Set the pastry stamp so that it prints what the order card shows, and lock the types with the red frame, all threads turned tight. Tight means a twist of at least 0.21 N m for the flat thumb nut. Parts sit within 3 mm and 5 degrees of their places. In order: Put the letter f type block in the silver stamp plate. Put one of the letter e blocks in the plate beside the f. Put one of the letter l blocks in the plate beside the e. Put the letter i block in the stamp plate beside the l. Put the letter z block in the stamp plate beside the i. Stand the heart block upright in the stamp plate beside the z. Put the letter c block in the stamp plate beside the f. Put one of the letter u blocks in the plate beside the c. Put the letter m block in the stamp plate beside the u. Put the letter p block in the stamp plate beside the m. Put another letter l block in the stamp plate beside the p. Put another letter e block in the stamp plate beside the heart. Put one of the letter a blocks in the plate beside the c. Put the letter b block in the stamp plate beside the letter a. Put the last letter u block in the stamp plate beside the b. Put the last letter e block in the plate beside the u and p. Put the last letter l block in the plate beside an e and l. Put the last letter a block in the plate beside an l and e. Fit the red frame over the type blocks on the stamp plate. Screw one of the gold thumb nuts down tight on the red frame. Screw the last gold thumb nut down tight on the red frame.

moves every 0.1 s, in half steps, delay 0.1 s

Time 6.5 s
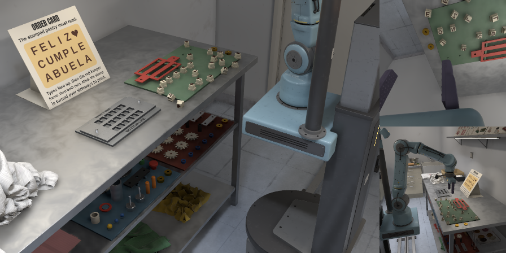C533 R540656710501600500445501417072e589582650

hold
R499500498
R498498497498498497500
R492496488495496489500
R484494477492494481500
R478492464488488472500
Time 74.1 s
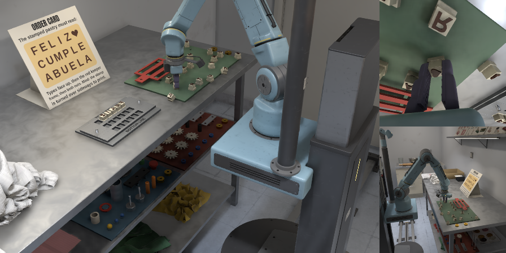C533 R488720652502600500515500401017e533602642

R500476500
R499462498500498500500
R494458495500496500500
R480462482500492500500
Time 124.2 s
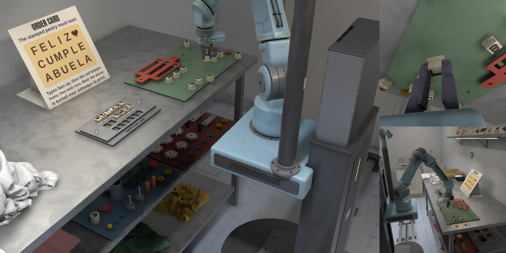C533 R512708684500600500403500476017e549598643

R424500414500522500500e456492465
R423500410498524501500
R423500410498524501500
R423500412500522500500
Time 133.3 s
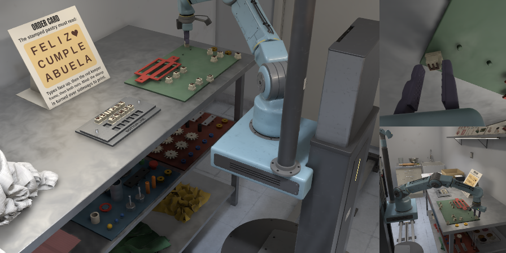C533 R500718746501600500514500401027e544645683

R499508506
hold
hold
R500500500500500500487
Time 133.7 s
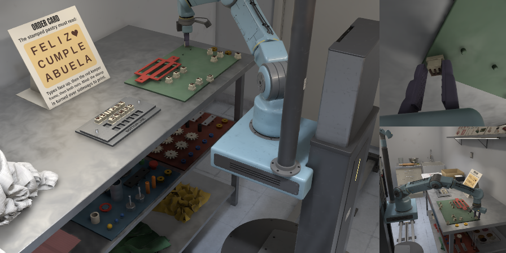C533 R500719747501600500514500401023e544646683

hold
hold
hold
hold
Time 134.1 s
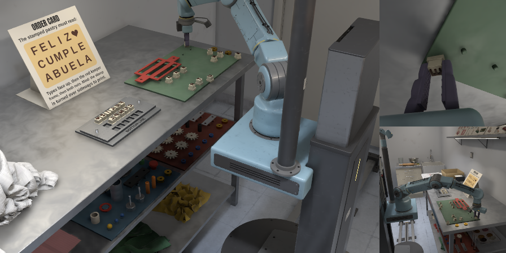C533 R500719747501600500514500401017e544646683

hold
R500490500
R499476498
R498462497
R497456492500504500500e509478492
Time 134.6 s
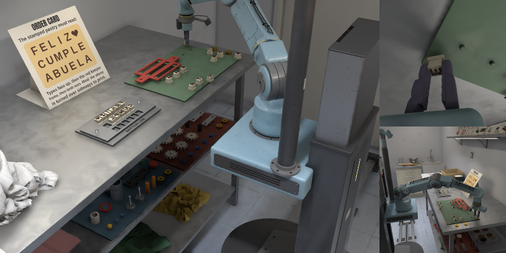C533 R499715746501600500514500401017e544643682

R490462475500510500500e508466487
R481474455500518500500e504454478
R467486428500530500500
R459494405500540500500
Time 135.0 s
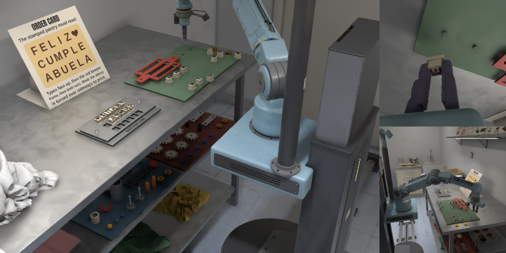C533 R494709734501600500495500400017e545634678

R453498389500546500500
R450500384500548500500
R450500384500550500500e476450451
R451498383500550500500
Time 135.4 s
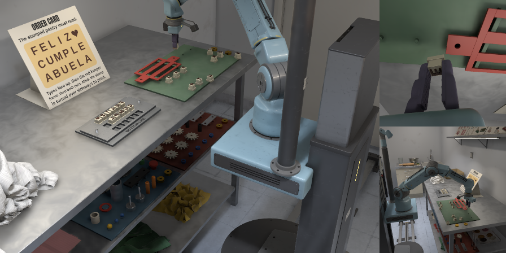C533 R484709712501600501464501407017e541621667

R450498381500550500500
R448500383499550498500
R449500384499550498500
R450500384500548500500
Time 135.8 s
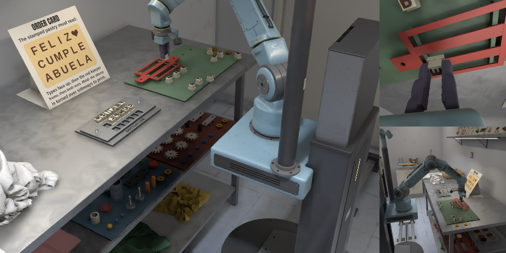C533 R472709683501600501429501430017e532612654

R450498384500548500500e459476443
R448500383498550501500e459482443
R450500384498550501500e456484440
R448500383500548500500e456488436
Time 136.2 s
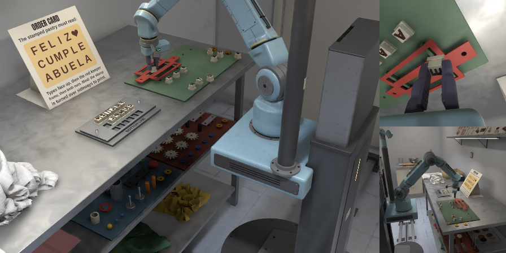C533 R462709661500600500410500456017e522608641

R451500383500548500500e455492434
R451500383500550500500e456494433
R450498384500550500500e456498433
R448500383500548500500
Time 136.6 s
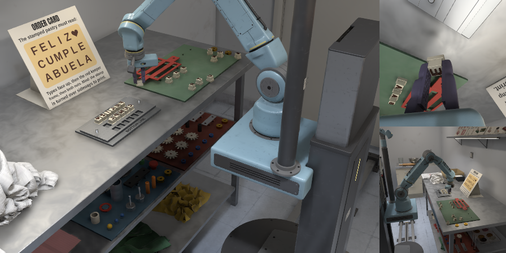C533 R450708635500600501400500492017e512606626

R450500381500548500500
R449500384500550500500
R449500384500550500500
R452500388500546500500
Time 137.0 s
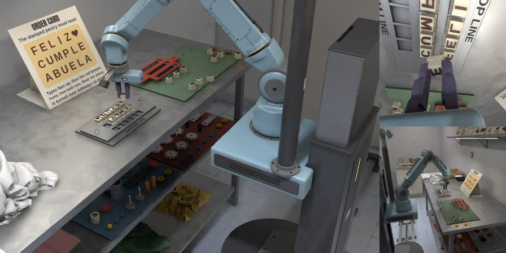C533 R439709610501600501404500529017e503608609

R457500399498542501500e469518441
R463500418498534501500e477516455
R477504445500524500500e481514469
R487510467500514500500e486510480
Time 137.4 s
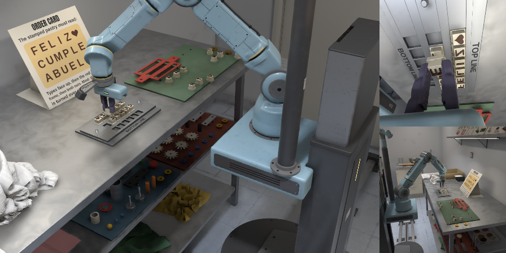C533 R431709591501600501416500554017e497612598

R494518487e490510492
R498524497
R501524502
R501518502
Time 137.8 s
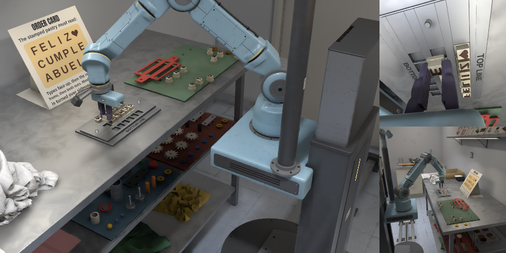C533 R430714590500600500416500555017e495614597

hold
hold
R500500500
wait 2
R498504501
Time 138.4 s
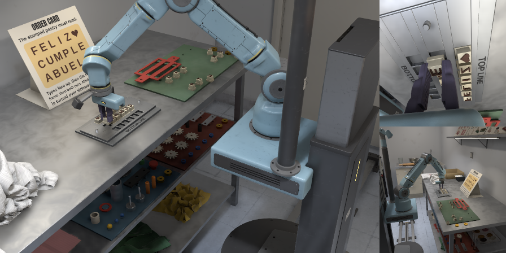C533 R430715590500600500416500555017e494615597

R498508501
R498510501
R500510500
R500510500
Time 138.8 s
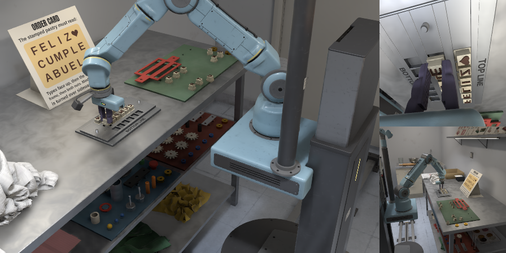C533 R430717590500600500416500555017e493616597

R500510500
R500510500
R500510500
hold
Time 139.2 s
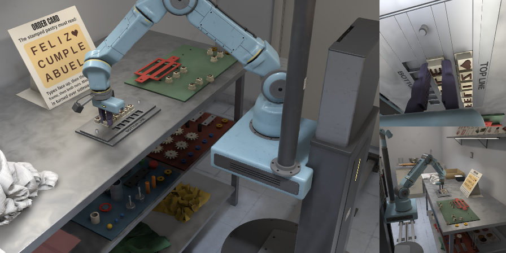C533 R430719590500600500416500555017e493617597

R500502500
hold
hold
R500500500501500502510
R500500500501500502506
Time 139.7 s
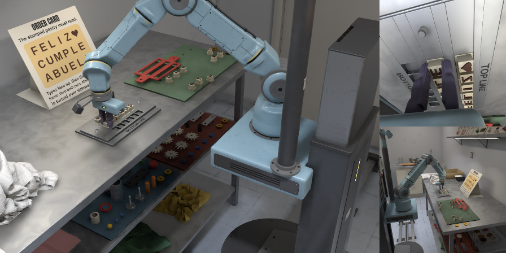C533 R430719590500600500416500555017e493617597

hold
hold
hold
hold
R498490501
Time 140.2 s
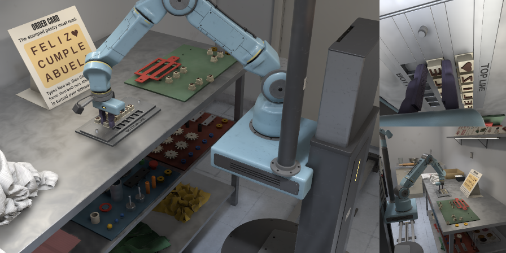C533 R430719590500600501416499555023e493617597

R497478502
R498466504
R502462506
R514470520
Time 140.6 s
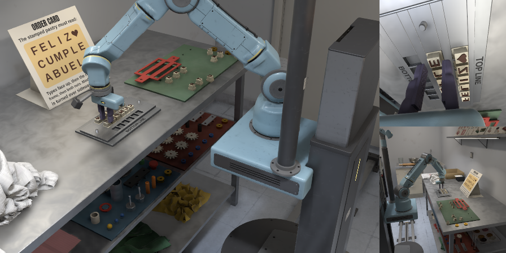C533 R430713591500600501416499555023e495614597

R525482536500500500504
R539492560
R550496580
R556498592e537476554
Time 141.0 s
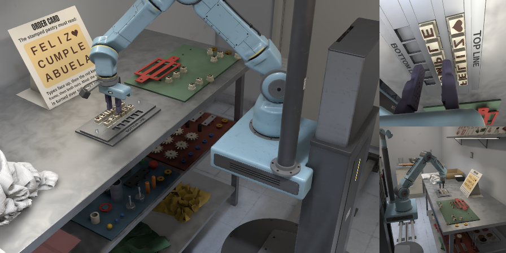C533 R438710603500600501416499555027e502608603

R559500596
R559500600
R560500597
R560500597
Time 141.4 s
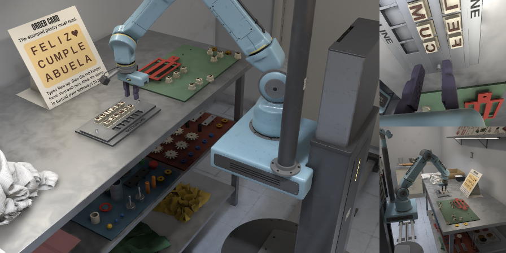C533 R451710624500600501416499555027e510604615

R558500598
R558500598500500500500
R558500598
R559500596e539498553
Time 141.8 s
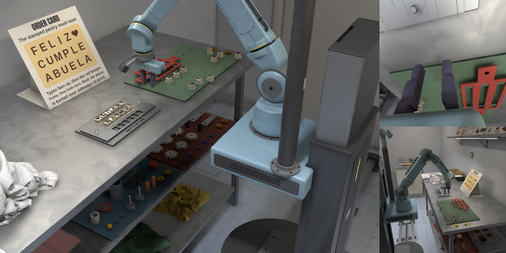C533 R466710648499600500416499555027e518602625

R557500594
R552502586
R542504568500500500500
R527506547
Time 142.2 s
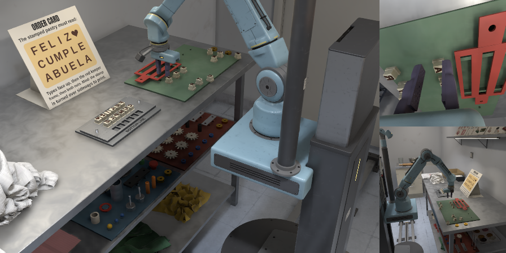C533 R476711665499600500416500555027e525602634

R515506526
R507506510500500500500
R502506503
hold
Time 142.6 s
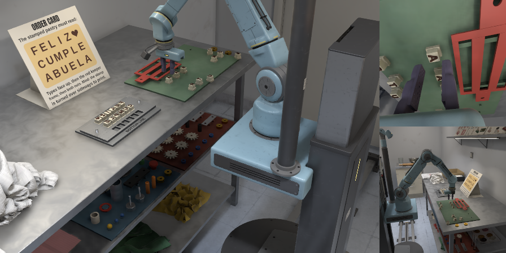C533 R478712667499600500416500555027e526603637

hold
hold
hold
R502506499
R503512498
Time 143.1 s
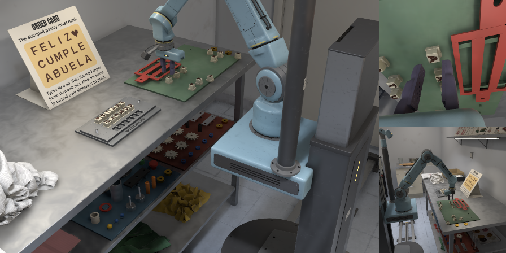C533 R478713667499600500416499555027e526603637

R502520499
R502524499503500501500
R502526499
R502522499500500500496
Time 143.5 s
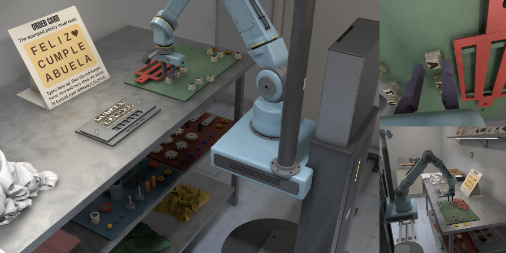C533 R478717667499600501416499554027e524605638

R504514499
R503508498
hold
R500502500
